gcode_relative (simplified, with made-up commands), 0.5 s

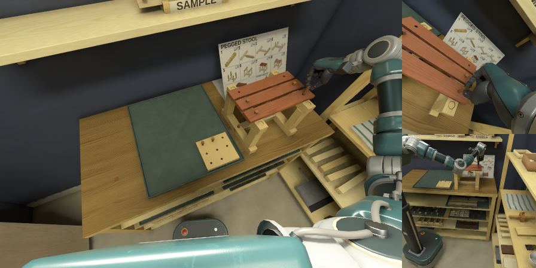R 584 -475 1133, 3 1 -100, 94 34 3, 1, tips 15 35 124, 16 56 125, 7 45 63, -10 43 56, -22 42 51. Base. Head -4 59. Camera 121 -11 1584, 51 -3 -86, -7 -100 0

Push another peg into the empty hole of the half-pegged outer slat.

G91 G1 X1.6 Y-0.2 Z-6.8 A0.0 B0.0 C0.0 S0.0
